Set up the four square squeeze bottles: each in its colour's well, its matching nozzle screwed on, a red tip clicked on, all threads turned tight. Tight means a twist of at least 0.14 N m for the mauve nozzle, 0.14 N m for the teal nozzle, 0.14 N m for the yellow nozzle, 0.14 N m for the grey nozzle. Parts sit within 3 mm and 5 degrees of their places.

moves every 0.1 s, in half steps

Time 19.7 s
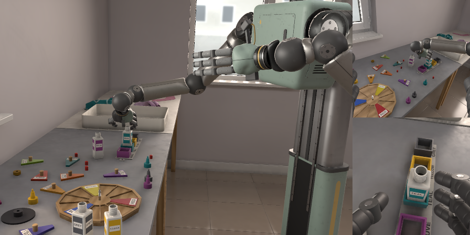C513 R443605666494560580598490515055t500463645i523536647m500536647r477536646e527554660 L530518506436516576576496565126t500576645i523426647m500426647r477426647e639549449

R488442416488446505500 L555500441
R487446414488448505500 L549500447
R486452420489456503500 L543498455
R489462433492466502500 L533498463
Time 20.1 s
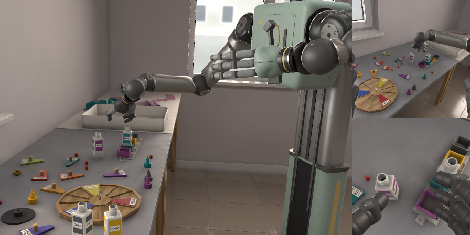C513 R440593647462565565585497553055t500463645i523536647m500536647r477536646e532556663 L541518493436516576576496565126t500576645i523426647m500426647r477426647e649548452

R492472452495478502500 L522498476
R495482472496488503500 L516500488
R499490488 L509498496
R501496498500498500500 L504498500
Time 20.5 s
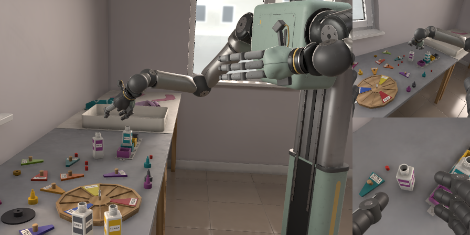C513 R437587637452567557576500565055t500463645i523536647m500536647r477536646e531557662 L545518488437516576576496565126t500576645i523426647m500426647r477426647e651548453

hold
hold
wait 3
R501500503 L504498502
hold
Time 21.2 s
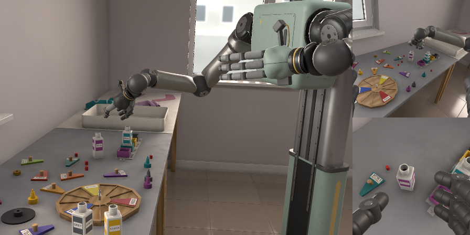C513 R437587637452567556576500565055t500463645i523536647m500536647r477536646e531557662 L545518488437516576576496565126t500576645i523426647m500426647r477426647e651548453

R501500503
L503498504
hold
R503498499
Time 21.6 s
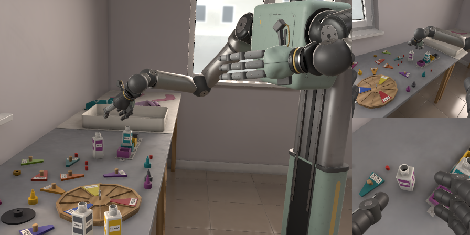C513 R437588638452567556576500565055t500463645i523536647m500536647r477536646e531557662 L545518488437516576576496565126t500576645i523426647m500426647r477426647e651548453

R500498491499498502500
R497498471496494503500
R493496446491490504500
R489494419487486507500
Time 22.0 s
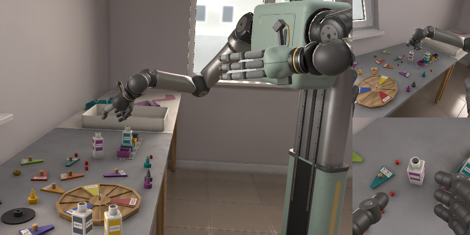C513 R436588631448568552573503568055t500463645i523536647m500536647r477536646e530557660 L545517488437516576576496565126t500576645i523426647m500426647r477426647e651548453

R489492394486482509500
R491488368484476509500
R497482349478470511500
R506474328475466512500
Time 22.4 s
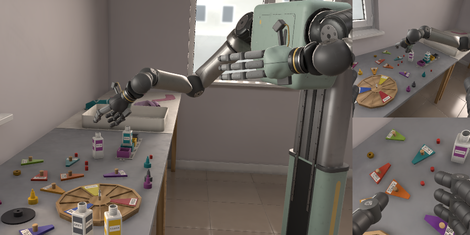C513 R433584597434569530556520580055t500463645i523536647m500536647r477536646e523556652 L545518488437516576576496565126t500576645i523426647m500426647r477426647e651548453

R518468314475464512500
R532462301475460509500
R550456293473456508500e451472426
R571452293476452507500e449462425
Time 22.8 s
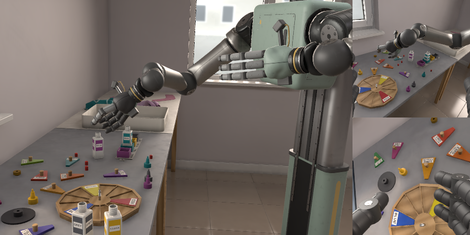C513 R440575552424565495528539588055t500463645i523536647m500536647r477536646e513551638 L545518488437516576576496565126t500576645i523426647m500426647r477426647e651548453

R591454301479450505500e453456427
R611458315483448502500e454448425
R624466337487450500500e456440426
R633478358492450498500e459434428 L503498504
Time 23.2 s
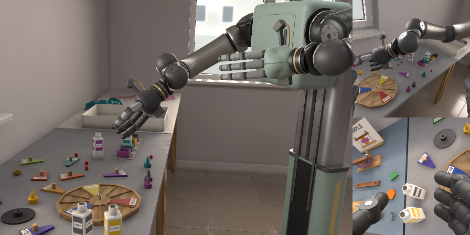C513 R464567511431561460493549587055t500463645i523536647m500536647r477536646e503540621 L546518488437516576576496565126t500576645i523426647m500426647r477426647e651548453

R633494388499452497500e466430432
R631508416505454498500e472424435
R621522445513458498500e475420437
R603534474519464499500e483420439
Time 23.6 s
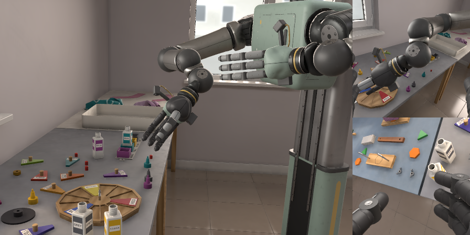C513 R491570492448564444465544583055t500463645i523536647m500536647r477536646e497524606 L546518488437516576576496565126t500576645i523426647m500426647r477426647e651548453

R580542500522470501500e490422447
R559548521526476503500e494424452
R537548536528482504500e500424454
R517542545529488504500e503428456
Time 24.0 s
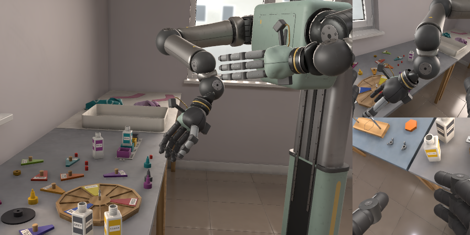C513 R503581497455573450451526583055t500463645i523536647m500536647r477536646e495507596 L546518488437516576576496565126t500576645i523426647m500426647r477426647e651548453

R499536552528492506500e506438464
R488530555526496507500e504444471
R480522553521500507500e511450476
R477514547519502508500e509458475
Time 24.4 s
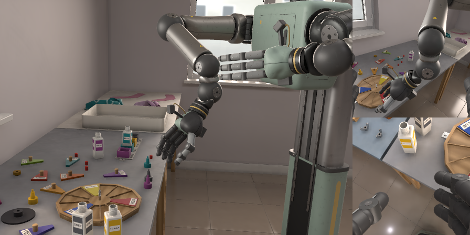C513 R500588508451579462448509585055t500463645i523536647m500536647r477536646e496495589 L546518488437516576576496565126t500576645i523426647m500426647r477426647e651548453

R480510541517502507500e510466478
R483506532512502504500e507474488
R490502519507502504500
R496498512
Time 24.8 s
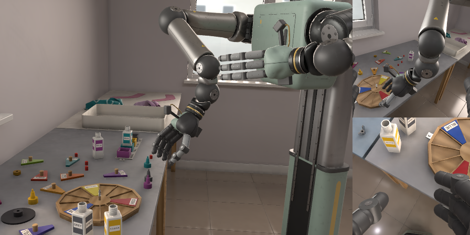C513 R496589514448580469449500586055t500463645i523536647m500536647r477536646e498489586 L546518488437516576576496565126t500576645i523426647m500426647r477426647e651548453

hold
R501498503
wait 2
B503502498
B512508493
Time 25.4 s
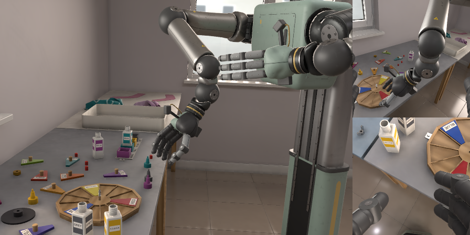C513 R496589514448580469449500586055t500463645i523536647m500536647r477536646e497489586 L545517488437516576576496564126t500576645i523426647m500426647r477426647e651548453

B524516486
B535523480
B543529475
B548532473
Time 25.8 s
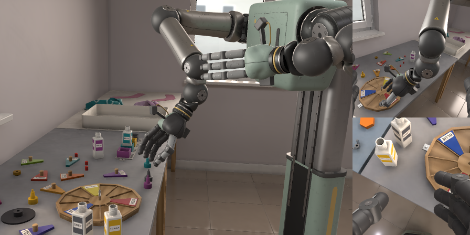C513 R486588509446580472453500588055t500463645i523536647m500536647r477536646e488489579 L534517481440516579579497561126t500576645i523426647m500426647r477426647e634548437

B550533472
B549531472
B543528474
B537524478
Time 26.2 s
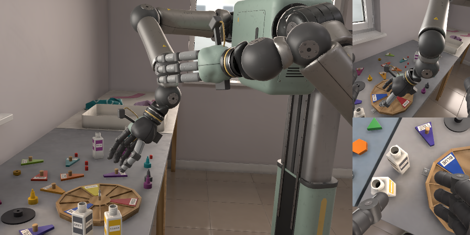C513 R462589497444580477462500592055t500463645i523536647m500536647r477536646e474489570 L507518465448516584585496553126t500576645i523426647m500426647r477426647e607548416

B527518484
B516510491
hold
hold
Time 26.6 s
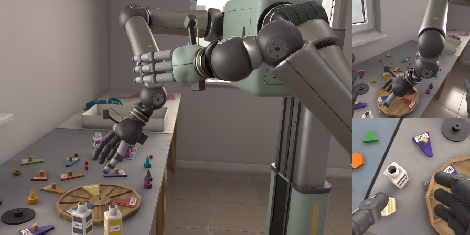C513 R453589495444580479465500594055t500463645i523536647m500536647r477536646e468489566 L497518460451516586586496550126t500576645i523426647m500426647r477426647e596548409

hold
hold
hold
hold
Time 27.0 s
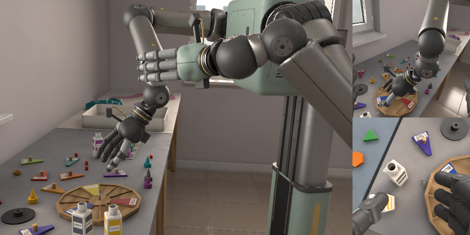C513 R455589496443580479465500594055t500463645i523536647m500536647r477536646e469489566 L499517462451516586586496550126t500576645i523426647m500426647r477426647e597548409

hold
hold
hold
hold
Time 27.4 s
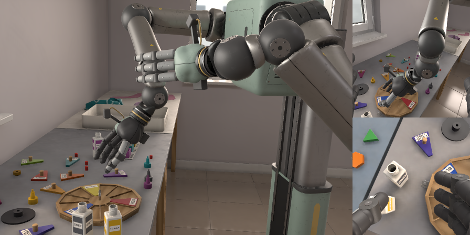C513 R454589495444580479465500594055t500463645i523536647m500536647r477536646e468489566 L498518461451516586586496550126t500576645i523426647m500426647r477426647e596548408

R511510492
R523524478
R542542464
R555554452
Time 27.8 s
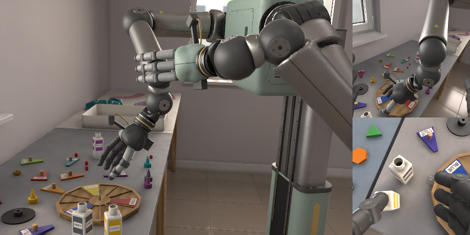C513 R459594491444580479465500594055t500463645i523536647m500536647r477536646e470494560 L498518461451516586586496550126t500576645i523426647m500426647r477426647e596548408

R558554452
R550544459e529556450
R534530475e520550475
R521518486e512538491
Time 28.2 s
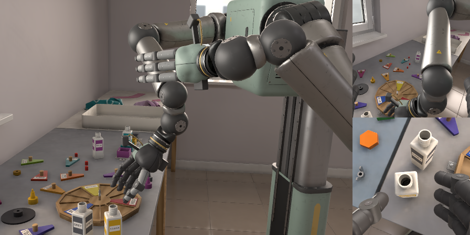C513 R469605481444580479465500594055t500463645i523536647m500536647r477536646e476506549 L499518461451516586586496550126t500576645i523426647m500426647r477426647e596548408

R509508496
hold
hold
hold
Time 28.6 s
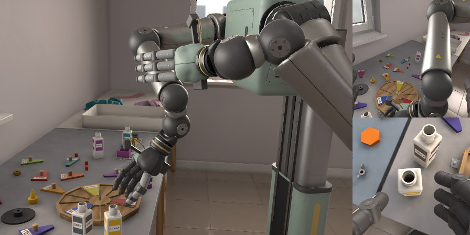C513 R470606480444580479465500594055t500463645i523536647m500536647r477536646e477508548 L498518461451516586586496550126t500576645i523426647m500426647r477426647e596548409

R497514496499500502500e502524505
R489532492e504542509
R480546491499500502500e505546512
R475550491e509548514
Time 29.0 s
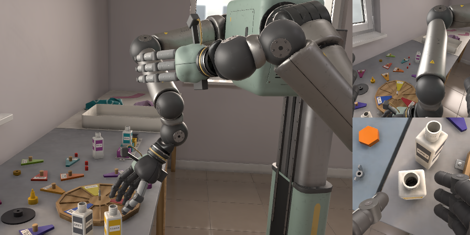C513 R468612478443579479465500594055t500463645i523536647m500536647r477536646e477515550 L498518461451516586586496550126t500576645i523426647m500426647r477426647e596548408

R477548492499500502500e509540509
R483538493e508532507
R490524497e505524507
R496514500e502518508
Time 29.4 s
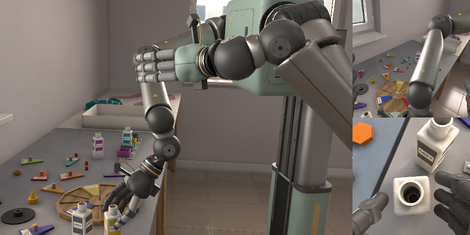C513 R463621477442579479465499594055t500463645i523536647m500536647r477536646e479523552 L498518461451516586586496550126t500576645i523426647m500426647r477426647e596548408

Re502510505
R499500502
hold
hold
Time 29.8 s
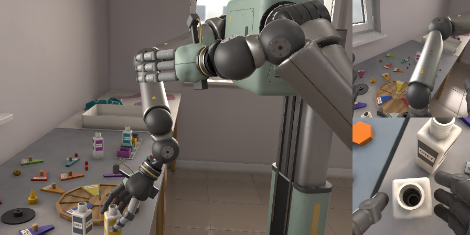C513 R463622476442579479465500594055t500463645i523536647m500536647r477536646e479524553 L498518461451516586586496550126t500576645i523426647m500426647r477426647e596548409

Rt500502500i500498500m500498500r500498500
Rt500505500i500495500m500495500r500495500
hold
Rt500505500i500495500m500495500r500495500
Rt500505500i500495500m500495500r500495500
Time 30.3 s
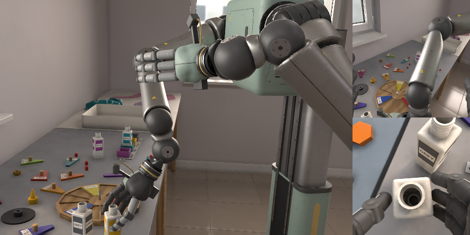C513 R463622476443579479465500594046t500467645i523531647m500531647r477531647e479524553 L498518461451516586586496550126t500576645i523426647m500426647r477426647e596548409

Rt500505500i500495500m500495500r500495500
Rt500505500i500494500m500495500r500495500
Rt500505500i500494500m500495500r500495500
Rt500501500i500499500m500499500r500499500
Rt500506498i500498499m500498499r500498499
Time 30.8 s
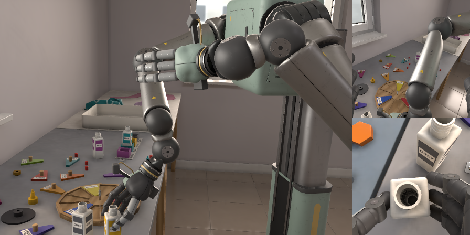C513 R463622476442579479465500594039t500470645i523527647m500527647r477527647e479524553 L498518461451516586586496550126t500576645i523426647m500426647r477426647e596548409

Rt500511497i500496499m500496499r500496499
Rt500515496i500493498m500493498r500494498
R503492504t500513496
R503468504t500513496i500492498m500492498r500492498
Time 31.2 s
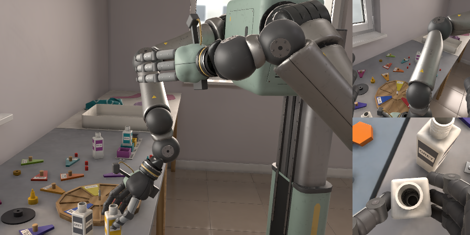C513 R463622477443579479465500594037t500472645i523527647m500527647r477527646e479524553 L498518461451516586586496550126t500576645i523426647m500426647r477426647e596548409

R502436501
R502406501
R501388503
R494398511500504500500e487450500
